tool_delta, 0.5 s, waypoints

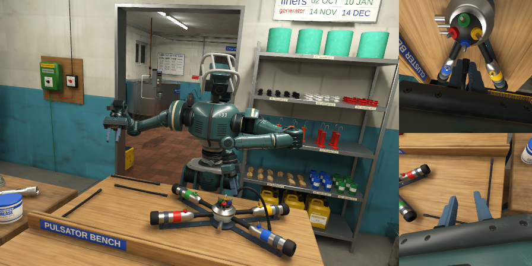R -397 355 1176, 7 71 -70, -100 0 -9, 32. L 191 480 971, 25 93 -27, 49 12 87, 13. Base. Camera 633, 2 24 97, 100 -8 0

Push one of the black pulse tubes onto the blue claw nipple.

R500500500 L508492507500500500487 B500500500
